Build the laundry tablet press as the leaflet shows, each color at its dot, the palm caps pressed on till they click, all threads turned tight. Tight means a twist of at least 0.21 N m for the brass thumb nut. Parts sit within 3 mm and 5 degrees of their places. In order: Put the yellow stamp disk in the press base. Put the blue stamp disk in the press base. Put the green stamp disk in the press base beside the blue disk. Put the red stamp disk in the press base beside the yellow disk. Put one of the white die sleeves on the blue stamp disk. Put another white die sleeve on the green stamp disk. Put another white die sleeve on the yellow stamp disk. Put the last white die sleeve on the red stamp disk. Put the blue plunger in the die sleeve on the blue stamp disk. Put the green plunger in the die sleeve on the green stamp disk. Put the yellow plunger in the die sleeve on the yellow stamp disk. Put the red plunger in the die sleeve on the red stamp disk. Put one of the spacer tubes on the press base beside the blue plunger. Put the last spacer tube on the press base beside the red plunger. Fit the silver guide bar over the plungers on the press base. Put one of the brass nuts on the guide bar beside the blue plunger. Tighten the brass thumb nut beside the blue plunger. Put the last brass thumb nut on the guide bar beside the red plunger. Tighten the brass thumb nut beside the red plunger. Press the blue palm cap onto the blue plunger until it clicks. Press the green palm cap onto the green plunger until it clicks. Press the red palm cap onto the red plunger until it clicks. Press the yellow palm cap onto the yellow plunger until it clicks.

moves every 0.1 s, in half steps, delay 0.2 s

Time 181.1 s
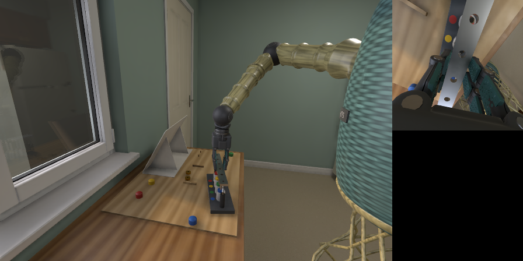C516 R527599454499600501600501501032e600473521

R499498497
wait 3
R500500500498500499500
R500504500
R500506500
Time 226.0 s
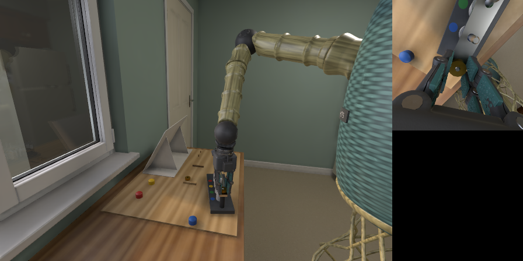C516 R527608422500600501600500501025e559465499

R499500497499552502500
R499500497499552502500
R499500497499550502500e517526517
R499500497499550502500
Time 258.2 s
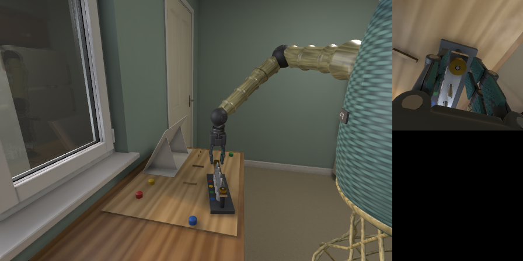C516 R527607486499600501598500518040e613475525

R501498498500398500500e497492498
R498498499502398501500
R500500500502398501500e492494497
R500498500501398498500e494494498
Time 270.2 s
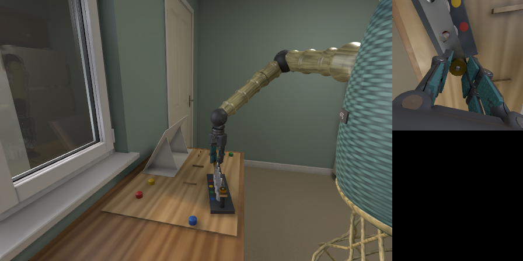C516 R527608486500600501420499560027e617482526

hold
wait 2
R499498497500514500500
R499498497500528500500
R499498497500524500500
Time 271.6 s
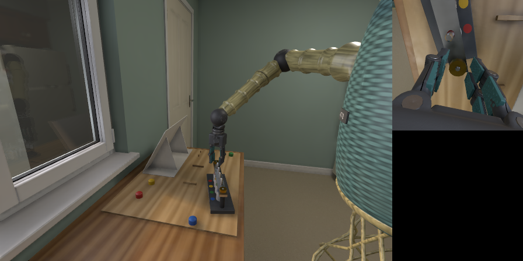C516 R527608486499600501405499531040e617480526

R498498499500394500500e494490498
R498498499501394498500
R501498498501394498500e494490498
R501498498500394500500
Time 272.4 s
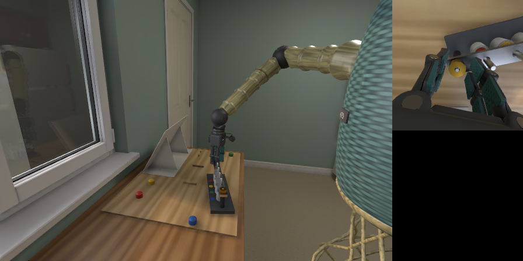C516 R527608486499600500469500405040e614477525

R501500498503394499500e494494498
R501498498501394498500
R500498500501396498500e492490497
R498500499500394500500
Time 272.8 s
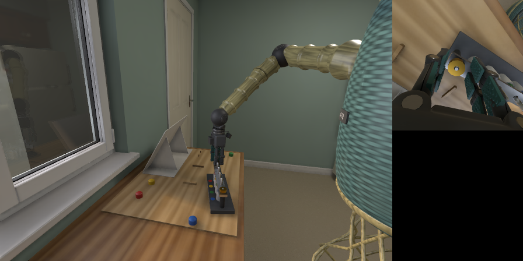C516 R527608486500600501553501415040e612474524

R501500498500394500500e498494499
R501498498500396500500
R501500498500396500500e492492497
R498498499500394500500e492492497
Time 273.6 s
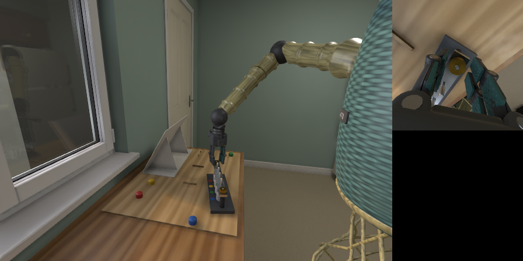C516 R526607486499600501584500554040e609470523

R500500500501432498460
R498500499500484500500
R499498497500536500500e503502502
R501498498500564500500
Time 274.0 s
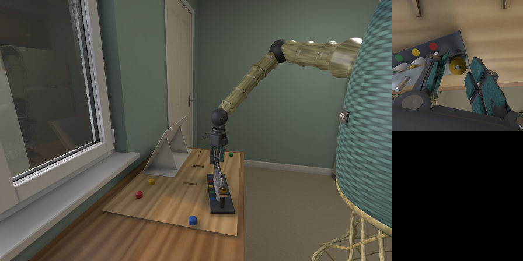C516 R527608486500600501551499586037e608469523

R502498497500570500500e508506503
R501498498500500500500
hold
hold
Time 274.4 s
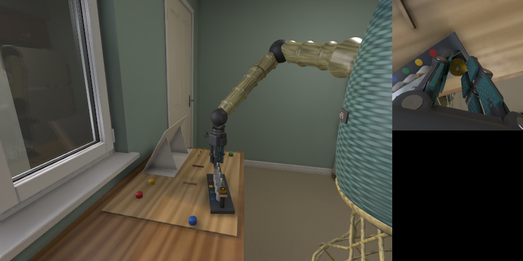C516 R526608486499600501578500562026e609470523

hold
hold
R501498498500502500500
R501498498500516500500
R501498498500528500500
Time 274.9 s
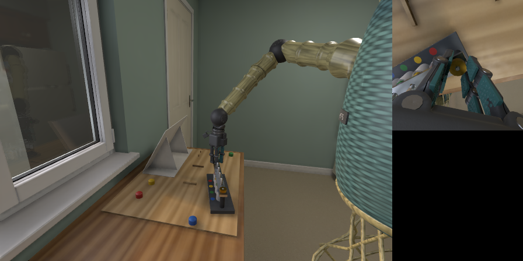C516 R526608486499600501571500571025e608470523

R501498498500524500500
hold
hold
R501498498500506500514
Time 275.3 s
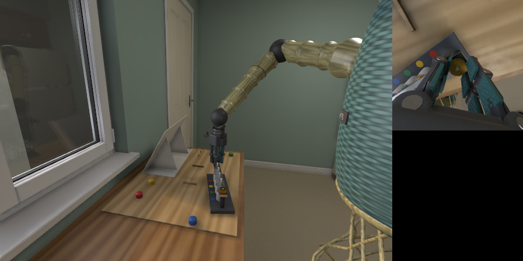C516 R526608486499600501578500563026e608469523

hold
hold
hold
R498498499
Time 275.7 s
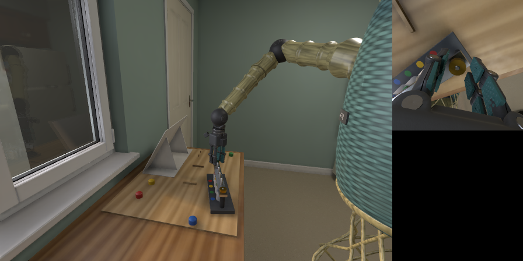C516 R527608486499600501579500561040e609469523

R498486496e506498502
R497468491e513490502
R490448472e501478496
R480440448500502500500e485470490
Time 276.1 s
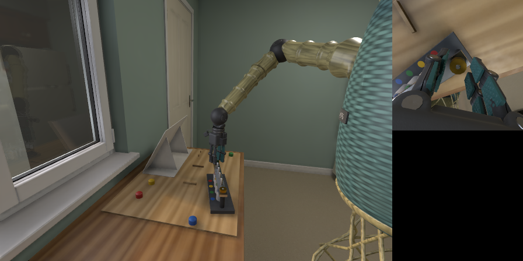C516 R526603485499600501579500561040e610468523

R471452419501506498500e454472483
R464472400499510497500e425480475
R462494393498512499500e408488468
R461508391500512500500e400496462
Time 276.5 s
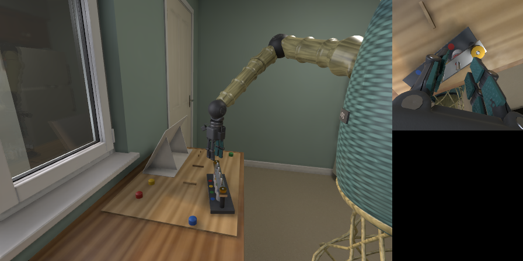C516 R520595467500600501582500557040e601463520

R463516392500512500500e397508458
R462520393498512499508e399514457
R461524395497512501500e403520455
R462530396499514502500e403524447
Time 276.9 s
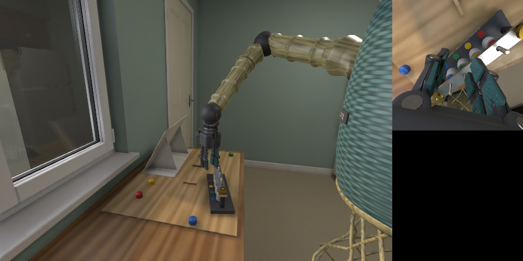C516 R512598447500600501587499550040e579463511

R464534397499514502500e407530445
R464536397497512501500e408536439
R464542400497512501500e412542437
R468552405500512500500e418552439
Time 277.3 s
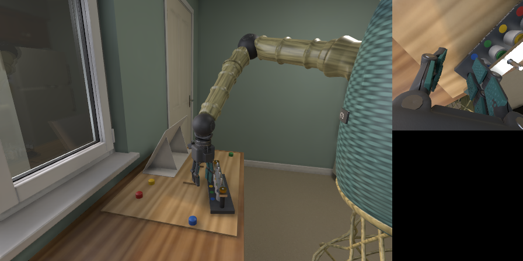C516 R504605424500600500591500541048e558469499

R471562419500510500500e429558444
R477568438499506502500e444558451
R486558464e466548469
R495540487e483530483
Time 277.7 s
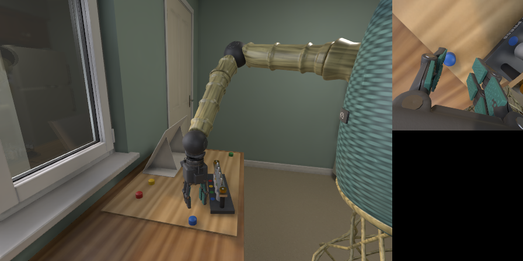C516 R498618407501600500594499534048e542481486

R499520497e497518498
Re500508500
hold
hold
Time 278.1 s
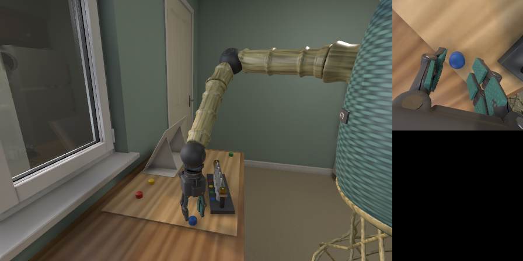C516 R497623405500600500594500534048e539485484

R500508500
R500516500
R500526500500502500500
R501534498
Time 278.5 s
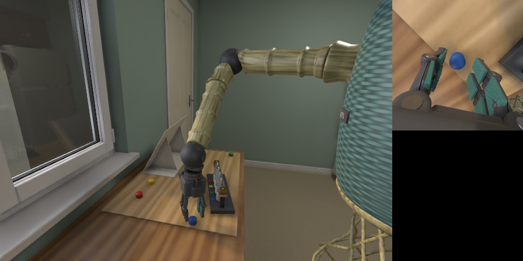C516 R497626405500600500594500534048e539486483

R499532497
R498520499e498518499
R500510500
hold
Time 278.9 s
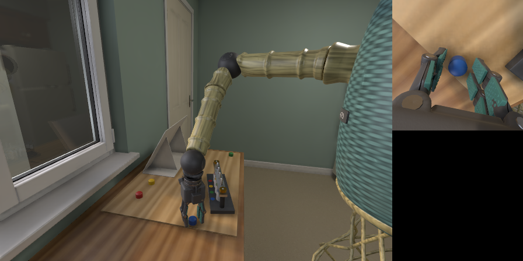C516 R497631404500600500594500533048e537491482

hold
R500498500500500500460
R500498500500500500460
R500500500500500500460
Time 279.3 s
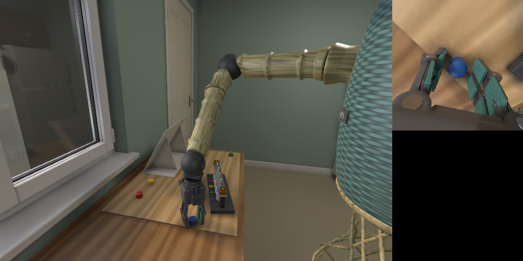C516 R497631404500600500594500533042e538491482

R500500500500500500490
R501500498500500500490
R501500498500500500490
hold
R500500500
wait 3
R500488500
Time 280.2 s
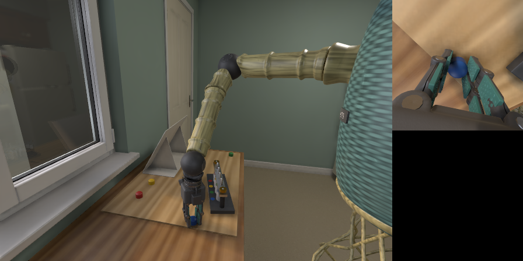C516 R497631404500600500594500533029e538491482

R500474500
R502450501e513466514
R507428505500502500500e519450518
R511412512500508500500e531438529
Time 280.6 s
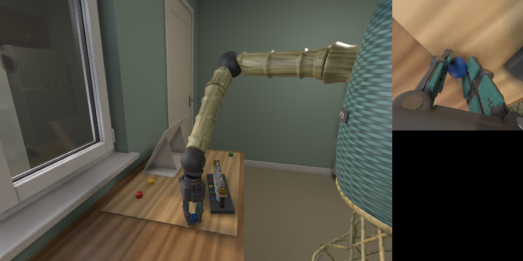C516 R497624405500600500594500533029e539487484

R521406519501516498500e541434536
R532414532501518498500e549436538
R543422544501520498500e562440548
R555442555500520500500e573456556
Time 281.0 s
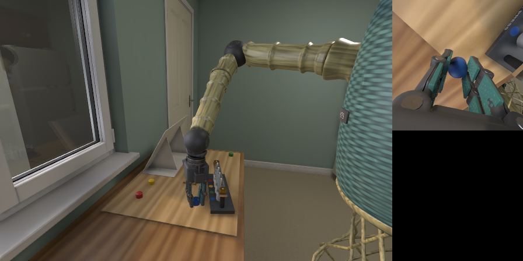C516 R501607409499600500597501524029e547473491

R563460563500520500500e581468558
R569476569501520498500e584478558
R569486569501520498500e587486557
R565496564501516498500e583494552
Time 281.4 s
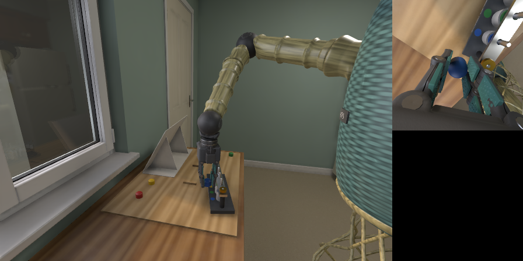C516 R516597424499600500600501508029e565466503

R553502556501510498500e573498543
R539508539
R521512522
R507508507
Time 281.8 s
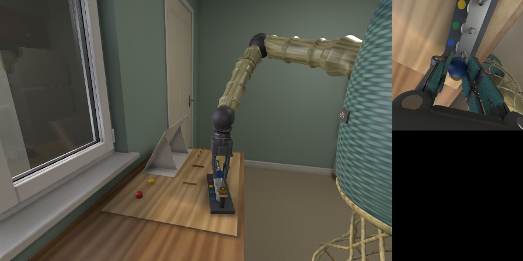C516 R526597434499600500600501501029e580465512

hold
hold
R501500498
R498504499499502502500
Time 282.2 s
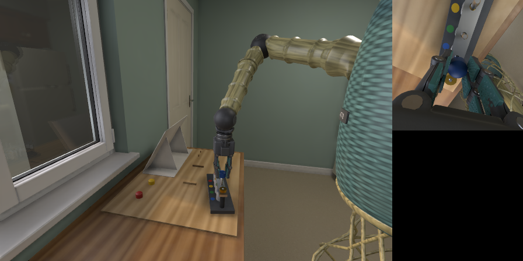C516 R527598435500600501600500502029e581466512

R496508499
R497510501
R500510500
R501510498
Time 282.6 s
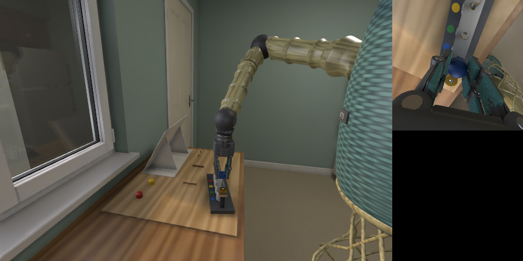C516 R527600435499600500600501501029e581467512

R501510498
R500510500
R500510500
R500508500
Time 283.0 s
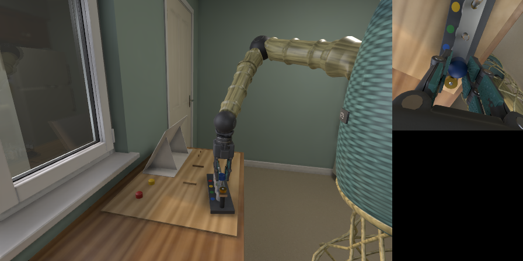C516 R527602435499600500600501501029e579468512

R500508500
R498510499
R500514500
R500518500
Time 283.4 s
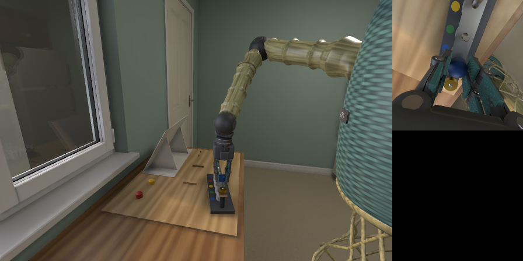C516 R527603435499600500600501501029e579468512

R500522500e498518503
R499500502
hold
R500500500
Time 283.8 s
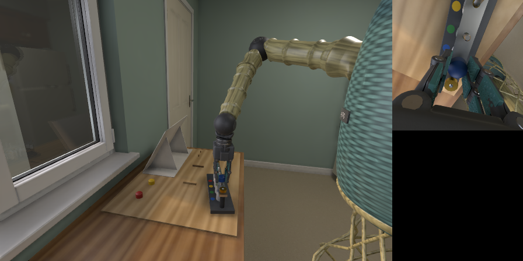C516 R527603435499600501600501501029e579469512

hold
hold
hold
R500500500500500500518
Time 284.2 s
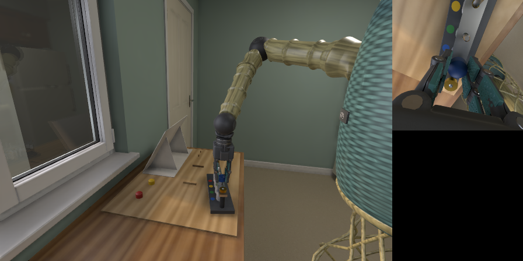C516 R527603435499600500600501501029e579469512

hold
hold
hold
R498498499
R498486499
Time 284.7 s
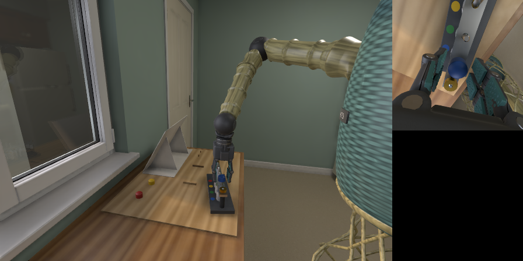C516 R527603435499600500600501501047e579469512

R501472498
R502458501
R503450507
R508464530
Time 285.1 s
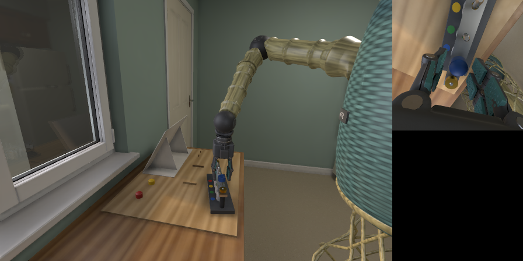C516 R527599435499600500600501501047e581465512

R516488557e562494526
R523502584e584506536
R526506600e594506536
R527508606e598508531
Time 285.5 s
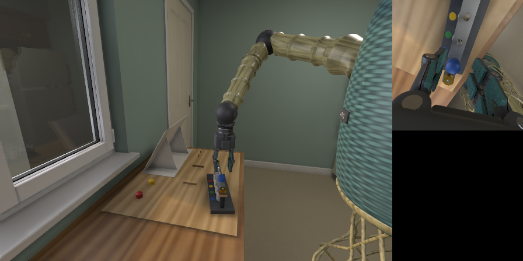C516 R529593444499600500600501501047e594462517

R528508604e596510527
R529508605e598514524
R528506607e594514519
R528510607e589518515
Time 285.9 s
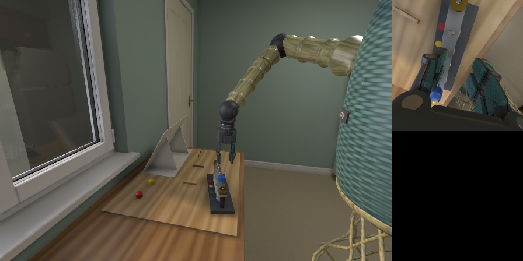C516 R535595467499600500600501501047e616464523

R527508609e584518512
R528510607e575520508
R527508606e567522505
R527510606501502498500e561522503
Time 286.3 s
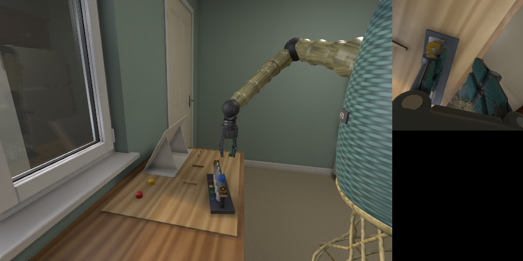C516 R541597491499600500600501501047e635469526

R527510606e559524502
R527514606e550524501
R528516607e539522500
R528516604e534520499
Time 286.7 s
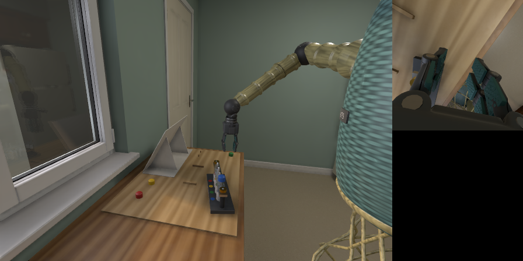C516 R548599514499600499600501500047e648474526

R528520604e524520500
R528526604
R524528602
R524536599
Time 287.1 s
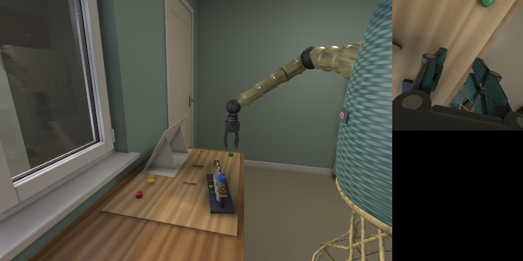C516 R555604540500600499600500500047e653478526

R523544594
R520556580e468520504
R517562560e462526506
R511556534e466520503
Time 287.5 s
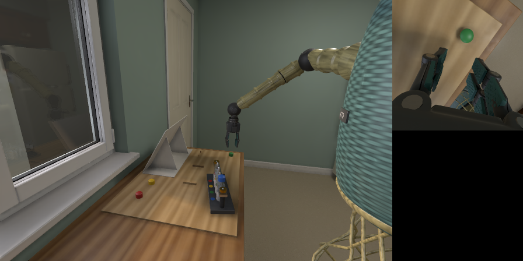C516 R560613558500600499600500500047e648481527

R501538513502502501500e472512502
R498518499e487508501
hold
hold
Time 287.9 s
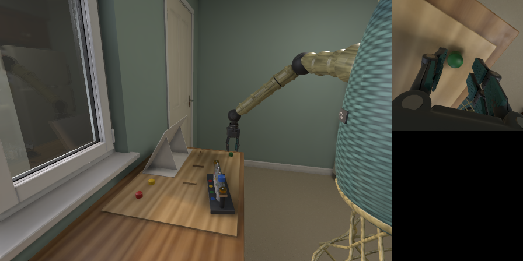C516 R562624566500600499600500499047e643484528

hold
hold
hold
hold
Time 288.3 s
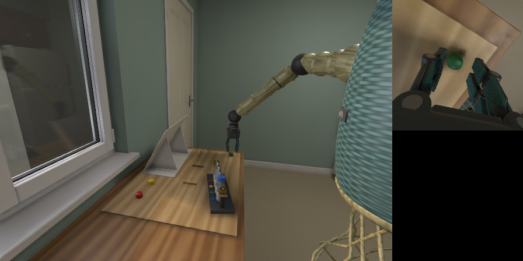C516 R561624565499600499600501499047e643484528

R500496490
hold
hold
hold
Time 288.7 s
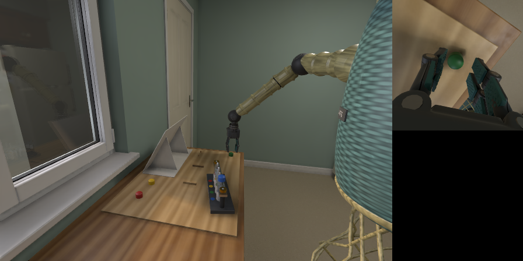C516 R561623565500600500600500499047e643483528

hold
R497508498
R494516498501498498500
R496524499
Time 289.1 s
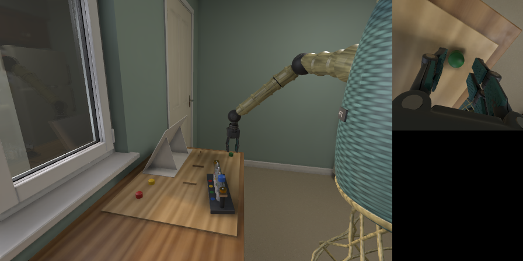C516 R561623564500600500600500499047e642483528

R497528501
R502528501
R503526499
R503518499
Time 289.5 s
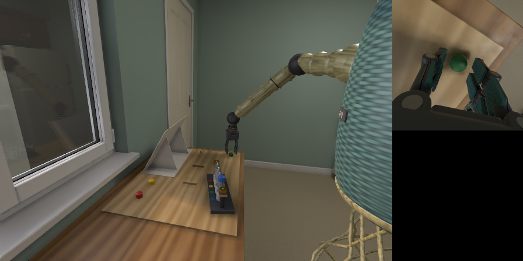C516 R560629564500600500600500500047e637485528

hold
hold
R503500499500500500460
R502500501500500500460
